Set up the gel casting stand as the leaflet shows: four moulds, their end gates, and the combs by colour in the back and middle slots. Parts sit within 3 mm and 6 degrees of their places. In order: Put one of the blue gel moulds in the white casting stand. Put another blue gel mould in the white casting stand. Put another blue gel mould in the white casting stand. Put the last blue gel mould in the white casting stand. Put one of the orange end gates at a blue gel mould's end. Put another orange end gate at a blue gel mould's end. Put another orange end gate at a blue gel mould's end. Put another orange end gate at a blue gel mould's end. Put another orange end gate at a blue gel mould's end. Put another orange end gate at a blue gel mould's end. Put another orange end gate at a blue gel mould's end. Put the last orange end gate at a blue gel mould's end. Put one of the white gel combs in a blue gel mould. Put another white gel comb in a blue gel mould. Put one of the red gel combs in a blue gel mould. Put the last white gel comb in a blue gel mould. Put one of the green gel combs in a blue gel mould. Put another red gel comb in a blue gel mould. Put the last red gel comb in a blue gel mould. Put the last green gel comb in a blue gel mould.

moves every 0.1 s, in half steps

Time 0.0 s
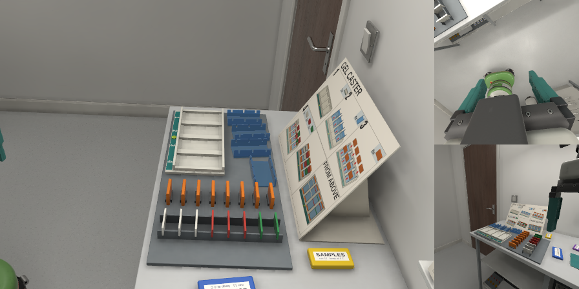C534 R415603366500600500477500403094e337564350

hold
B502500501
B506499503
B511498506
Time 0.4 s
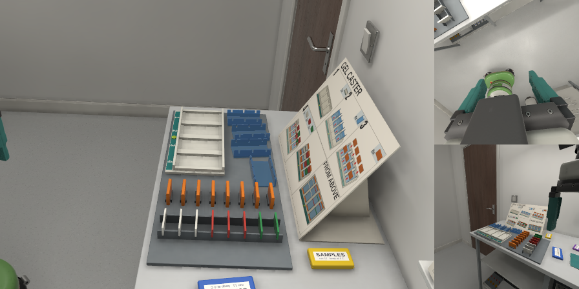C534 R417603367500600500478500402094e338564350

B516497510
B522496513
B527495515
B531495517
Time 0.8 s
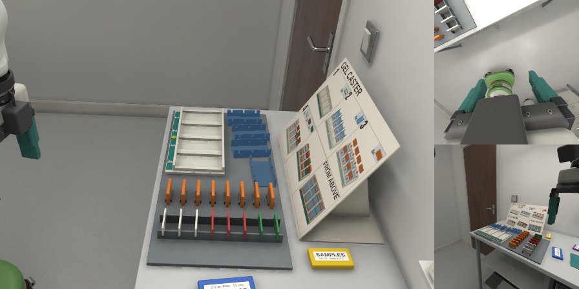C534 R431603369500600500482500402094e351564349

B534495520
B537494521
B539493522
B540493523
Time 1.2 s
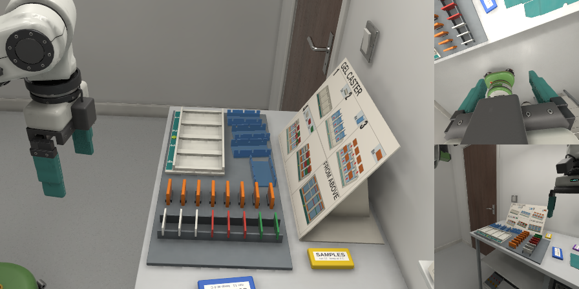C534 R452603374500600500489500401094e373564349

B540494524
B540494523
B539494522
B537494521
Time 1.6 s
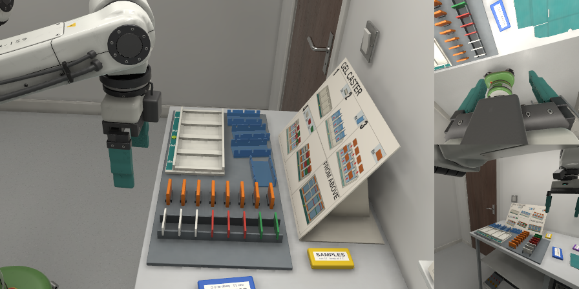C534 R474603380500600500495500400094e397564350

B534494519
B530495517
B526496515
B521496512
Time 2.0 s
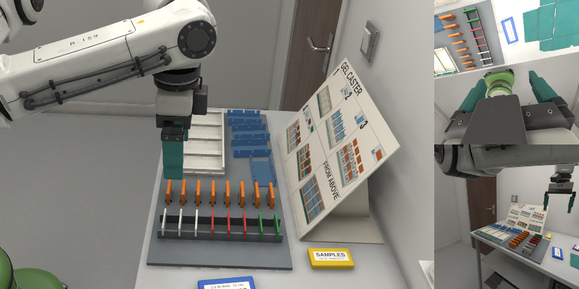C534 R489603386500600500500500400094e415564352

B516497509
B510498506
B505499503
hold
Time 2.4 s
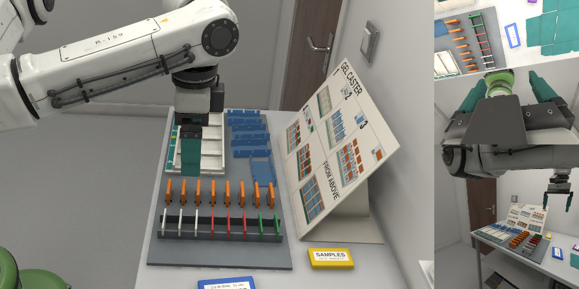C534 R494603388500600500502500400094e422564353

hold
hold
R507506522500500500476e512476501
R514512549e527452501
R524520576e548452506
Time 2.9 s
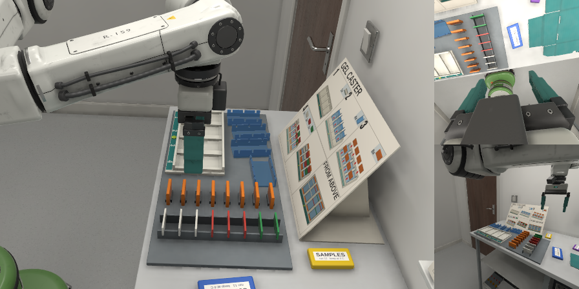C534 R495603391500600500502500400094e424559353

R528526592
R529528603
R529532604500498500500
R529528604
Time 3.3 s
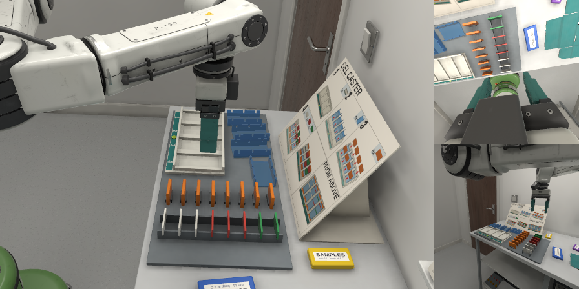C534 R501610413500600500502500400070e440558357

R529528603
R528530602
R528532602
R527532604
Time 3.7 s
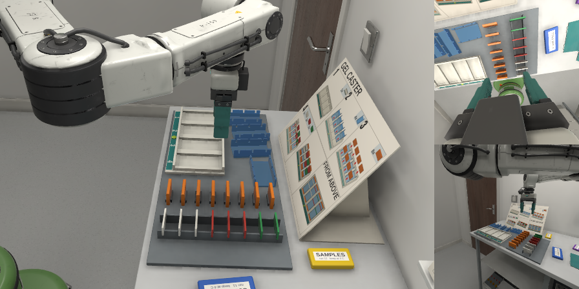C534 R506616434500600499503499400070e459560367

R527532604
R525532603502498499500e578526565
R526532602e574530573
R524534601
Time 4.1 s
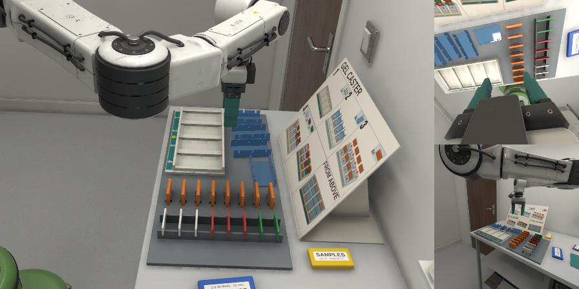C534 R511623456500600500503500400070e476565381

R524534601
R523534603
R524534601
R518532589
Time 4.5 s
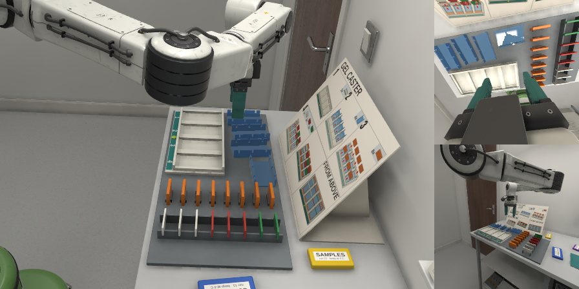C534 R516630477500600500503500400070e489569399

R514528574
R513520555
R509514537
R503506519
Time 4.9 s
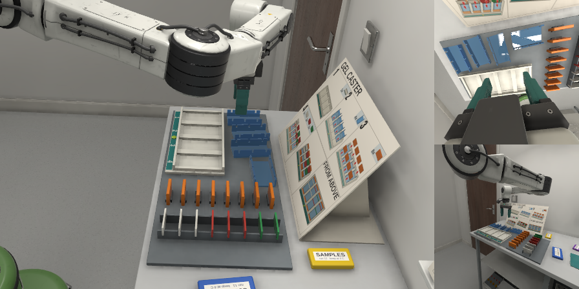C534 R519635489500600500503500400070e494572410

hold
hold
hold
hold
R503506521500498500500
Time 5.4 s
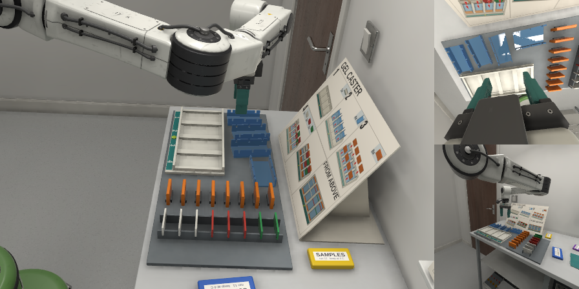C534 R519635490500600500503500400070e494572411

R508514548e515514545
R514522574e522518574
R516528589e523518588
R516532597e520518598
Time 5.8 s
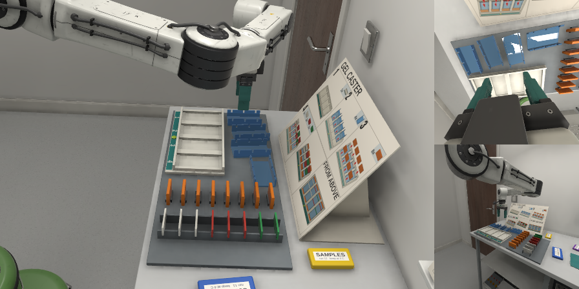C534 R521640503500600500504500400070e498575424

R516538597
R515544593
R516552589
R515564580
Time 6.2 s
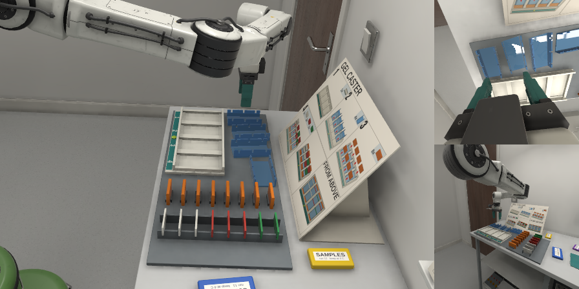C534 R524649523499600500504500400070e500579445

R512572567
R507568545
R504558524
R502534509
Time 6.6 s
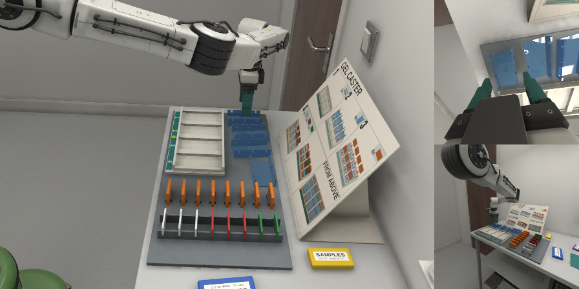C534 R526661533500600500504500400070e497585458

R502512500
hold
hold
hold
R500516500
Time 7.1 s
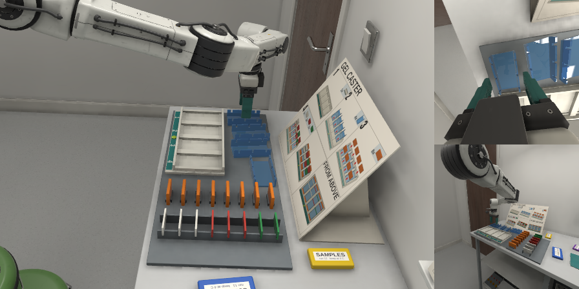C534 R526664533500600500504500400070e497586459

R500532500
R500534500
R500524500
R500512500
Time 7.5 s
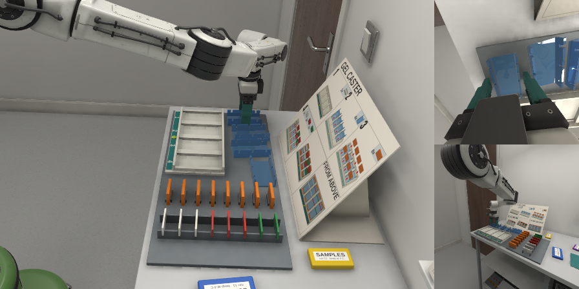C534 R526670534500600500504500400070e495589460

hold
R500500500
R500500500500500500479
hold
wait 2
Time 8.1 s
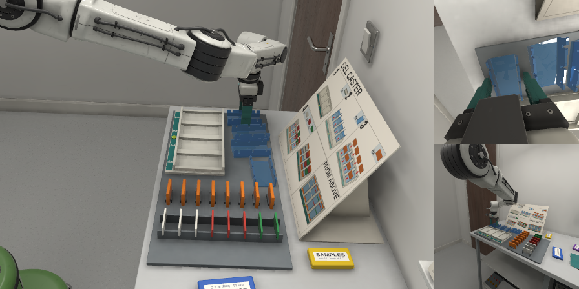C534 R526671534500600500504500400069e495589460

hold
hold
hold
hold
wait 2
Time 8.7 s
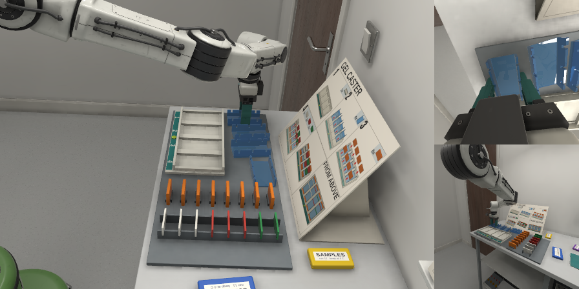C534 R526671534500600500504500400055e495589460

R500466500
R496436499
R484430498496500499500
R462452494492502500500
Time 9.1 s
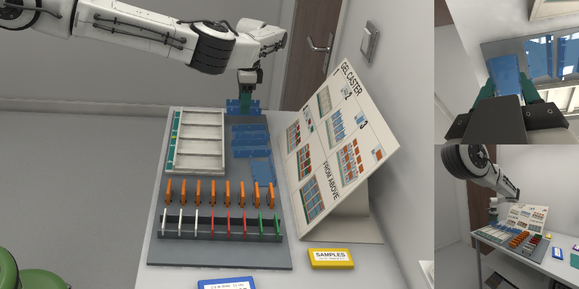C534 R524660533501600499504499400055e497584458

R431470495491502502500e503492486
R404484494491504502500
R390496495492504500500
R390504493492502500500
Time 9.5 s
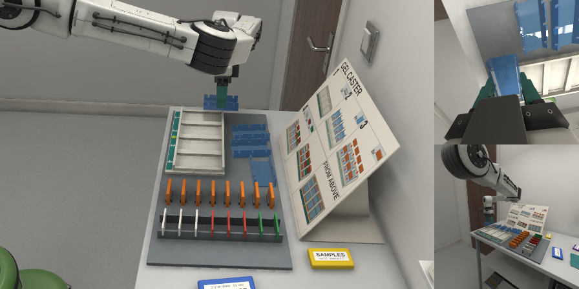C534 R504658532501600493502493400055e498583455

R411514492
R439522497
R468518498
hold
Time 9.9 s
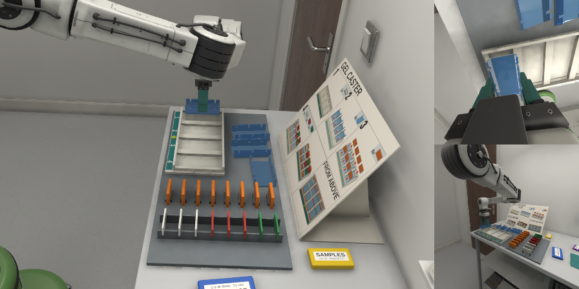C534 R493661531500600491502491400055e497586455

hold
hold
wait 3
R502514500
R502526500
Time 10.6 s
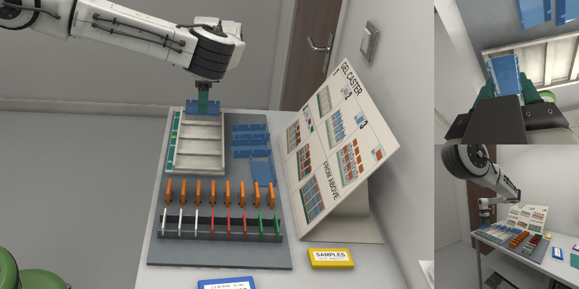C534 R494663531500600491502491400055e497586455

R500528500
R500518500
R499508504
R499504506502500499500
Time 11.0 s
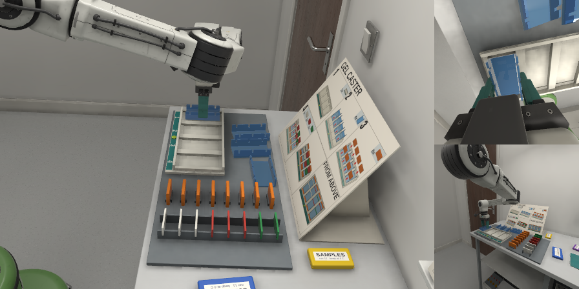C534 R494666531500600491502491400055e496588456

R499506504509500496500
R498508500516500494500e497516462
R496506499514500495500
R494502499507500498500
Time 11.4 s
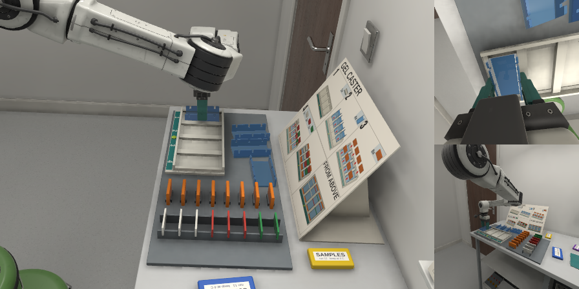C534 R493668531503600500501500400055e496591451

R496504499501500502500
R500506500500500506500
R500504500500500506500
hold
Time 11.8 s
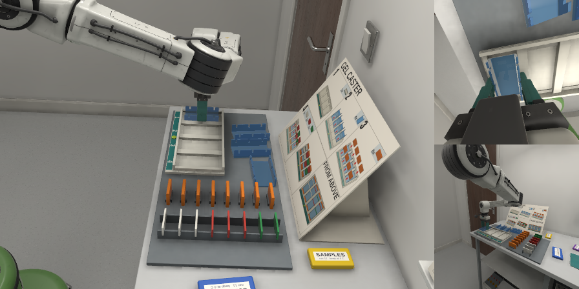C534 R493669531500600500501500400055e496592450

hold
R500500500500500500510
R500500500500500500508
hold
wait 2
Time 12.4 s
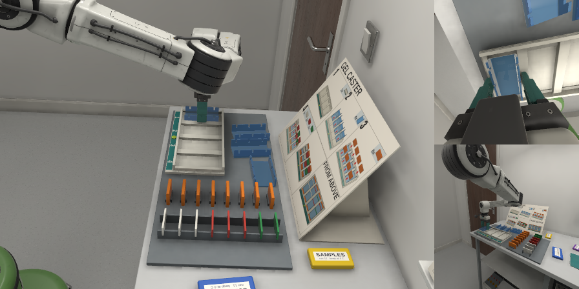C534 R493669531500600500501500400063e495592450

hold
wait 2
R500468498
R503442497500498500506
R519448490500496500500
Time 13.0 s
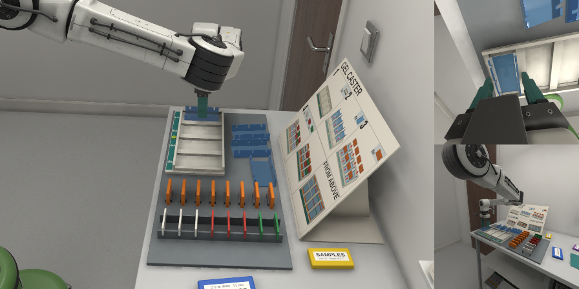C534 R493663531500600500502500400063e497588449

R540478479500492500500
R564494467500492500500
R581498459500490500500
R588498454500490500500
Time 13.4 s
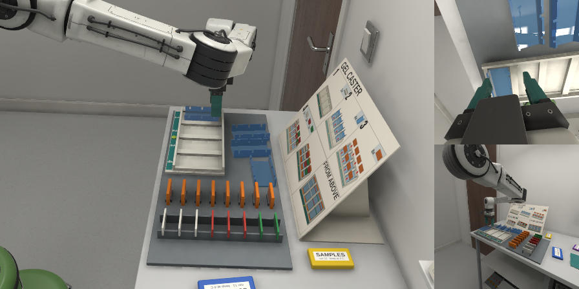C534 R505660525500600500508500400069e498585444

R590500453500490500500e499498471
R590502453500490500500
R584508455500492500500
R567516465
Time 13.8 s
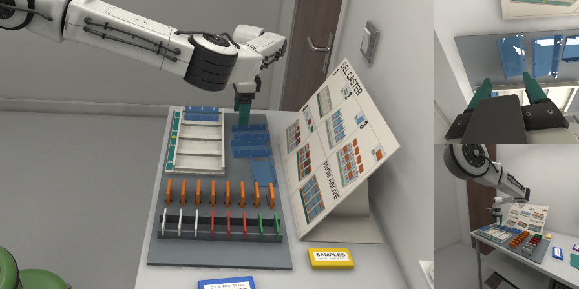C534 R524661516500600500515500401069e498584439

R545524478500498500500
R521520489
hold
hold
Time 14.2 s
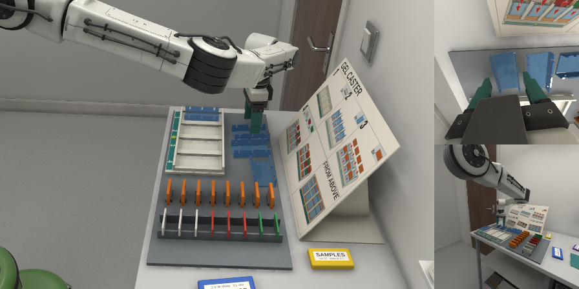C534 R530664513499600500515500401069e498586439

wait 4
R500498502
hold
hold
hold
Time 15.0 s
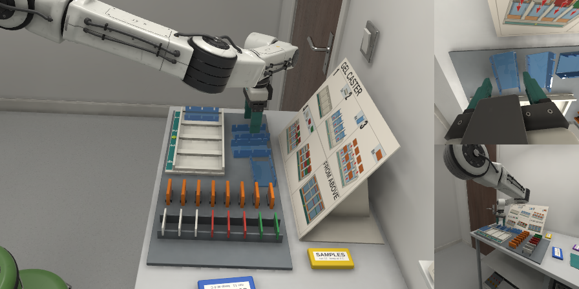C534 R530664513500600500515500401069e498585440

R498516501
R498532501
R498536501
R498526500
